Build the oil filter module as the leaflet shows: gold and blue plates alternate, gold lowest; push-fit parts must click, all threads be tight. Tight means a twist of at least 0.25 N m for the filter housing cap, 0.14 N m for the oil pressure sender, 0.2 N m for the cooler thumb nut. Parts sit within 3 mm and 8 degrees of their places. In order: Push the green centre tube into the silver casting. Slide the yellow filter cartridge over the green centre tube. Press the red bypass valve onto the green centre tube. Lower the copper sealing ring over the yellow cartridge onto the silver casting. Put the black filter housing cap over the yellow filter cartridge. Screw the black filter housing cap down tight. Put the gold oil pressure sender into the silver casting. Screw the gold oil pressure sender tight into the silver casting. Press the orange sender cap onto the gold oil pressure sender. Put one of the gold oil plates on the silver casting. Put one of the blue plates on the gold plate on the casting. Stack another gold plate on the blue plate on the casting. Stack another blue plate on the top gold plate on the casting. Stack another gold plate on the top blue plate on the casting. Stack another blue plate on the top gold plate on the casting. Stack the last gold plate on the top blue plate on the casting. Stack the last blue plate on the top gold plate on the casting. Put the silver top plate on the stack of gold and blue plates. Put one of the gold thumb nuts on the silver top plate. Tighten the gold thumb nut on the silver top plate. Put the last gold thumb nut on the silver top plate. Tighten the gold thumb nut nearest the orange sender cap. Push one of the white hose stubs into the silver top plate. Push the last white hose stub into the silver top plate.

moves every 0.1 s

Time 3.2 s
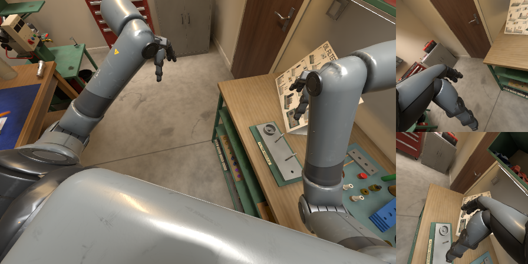C559 R579587330500600500529500596096t517487622i529606623m506607625r482607621e582609254 L473588371501600499471500404096t517513622i529394623m506393625r482393621e410592298 E517560

hold
hold
hold
hold
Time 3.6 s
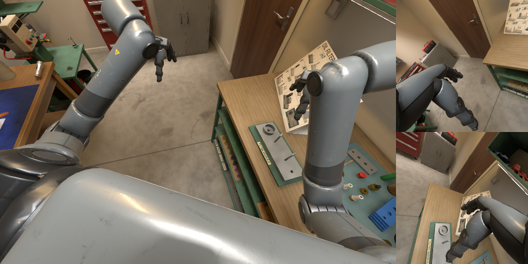C559 R579587330500600500529500596096t517487622i529606623m506607625r482607621e582609254 L473588371501600499471499404096t517513622i529394623m506393625r482393621e410592298 E517560

hold
hold
hold
hold
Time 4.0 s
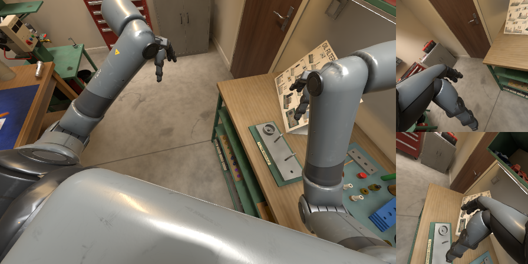C559 R579587329500600500529500596096t517487622i529606623m506607625r482607621e582609253 L473589371500600499471499404096t517513622i529394623m506393625r482393621e410591298 E517560

R499502499 L499502499
R500508499e500509500 L500508499e500509500
R500517500e500517501 L501517500e500518500
R501524501e500522499 L501524501e500523499
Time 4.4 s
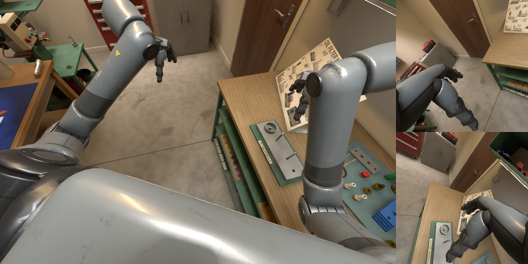C559 R579587330500600500529500596096t517487622i529606623m506607625r482607621e582608253 L473589371501600499471499404096t517513622i529394623m506393625r482393621e410591298 E517560

R500525501e500522496 L500525501e499522498
R500523500e500522497 L499523500e499521498
R500520499e500521500 L499520499e500520500
R500520499e500521501 L500520499e500521500
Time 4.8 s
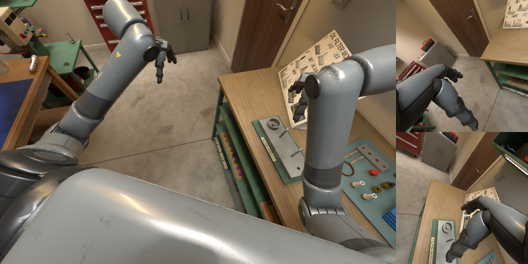C559 R579588330500600500529500596096t517487622i529606623m506607625r482607621e582609252 L473590371501600499471499404096t517513622i529394623m506393625r482393621e410591298 E517560

R500519500e500520502 L501518500e501520501
R500513500e500517506 L501513500e501518504
R500505500 L500506500
hold
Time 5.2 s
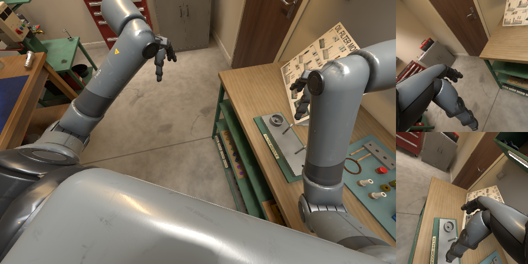C559 R579586329500600500529500596096t517487622i529606623m506607625r482607621e582609254 L473588371500600499471499404096t517513622i529394623m506393625r482393621e410592298 E517560

hold
R500501499
hold
hold
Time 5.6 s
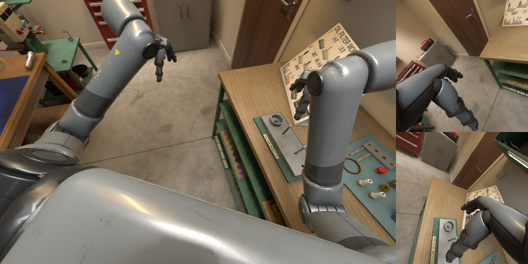C559 R579587330500600500529500596096t517487622i529606623m506607625r482607621e582609254 L473588371500600499471499404096t517513622i529394623m506393625r482393621e410591298 E517560

Rr500498500
Rr502475501
Rr505446485
Rr504442459
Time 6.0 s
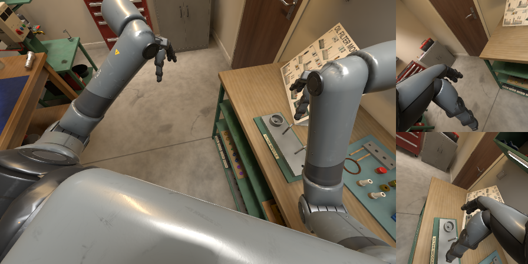C559 R579587330500600500529500596096t517487622i529606623m506607625r486563614e582609254 L473588371500600499471499404096t517513622i529394623m506393625r482393621e410592298 E517560

Rr502463447
Rr500487466
Rr500498488
Rr500500495
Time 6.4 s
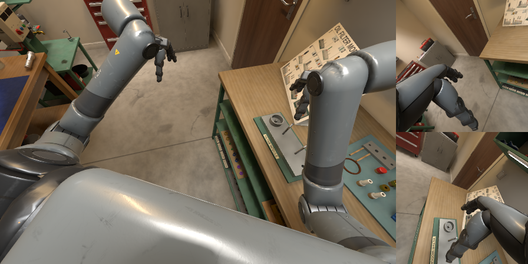C559 R579587330500600500529500596096t517487622i529606623m506607625r487540570e582609254 L473588371500600499471499404096t517513622i529394623m506393625r482393621e410591298 E517560

E497500
E482497
E454492
E420485
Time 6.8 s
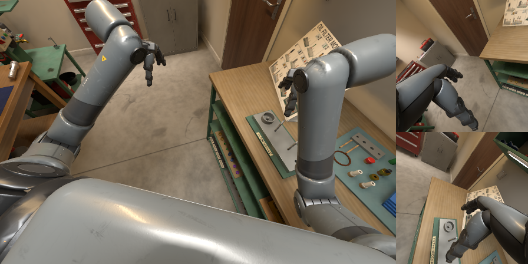C558 R568587337500600500519500598096t517487622i529606623m506607625r487540567e579610262 L458589367501600499482499402096t517513622i529394623m506393625r482393621e403592288 E511559

E389480
E367476
E355474
E357474
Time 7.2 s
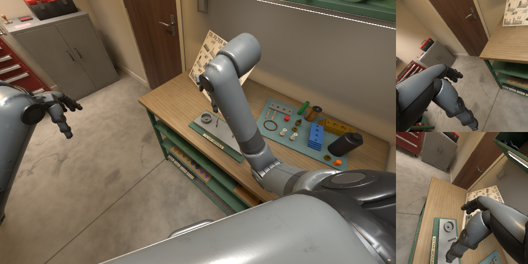C552 R502589355501600500463500593096t517487622i529606623m506607625r487540567e552611298 L394591321501600500537499407096t517513622i529394623m506393625r482393621e390594225 E478553

E371477
E397481
E432488
hold
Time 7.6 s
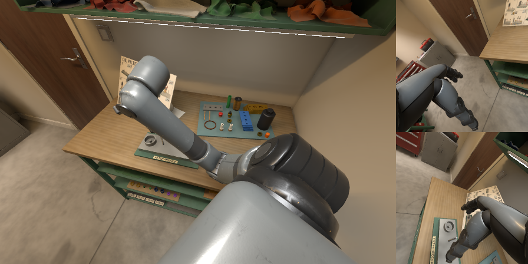C548 R454590344501600500429500571096t517487622i529606623m506607625r487540567e522613311 L367592270501600500571499429096t517513622i529394623m506393625r482393621e402595180 E455548

hold
hold
hold
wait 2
R501500501t500501500
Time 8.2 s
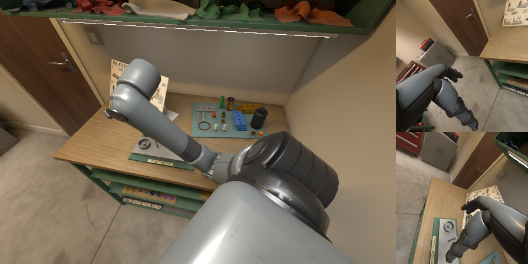C548 R448590342501600500426500567096t517487622i529606623m506607625r487540567e518613312 L365592263501600500574499433096t517513622i529394623m506393625r482393621e404595175 E452548

R504501504500501500500t500506502i499494501m500494500
R509503510500502500500t500511502i499489501m500488500
R518506519500504500500t500514501i499489500m500488500
R525508527500506500500t500511500i499488500m500488500
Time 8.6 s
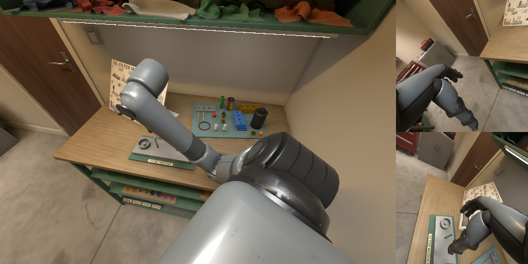C548 R454592348501600500429500570078t517500624i528594624m506595625r487540567e521614312 L365592263501600500574499433096t517513622i529394623m506393625r482393621e405595175 E452548

R531510533500507500500t500509499i499488500m500488500
R534511537500508500500t500511500i499487500m500488500
R535511538500509500500t500503500i500499500m500496500
R535511538501509500500t500513499i500496500m500496499r500500499
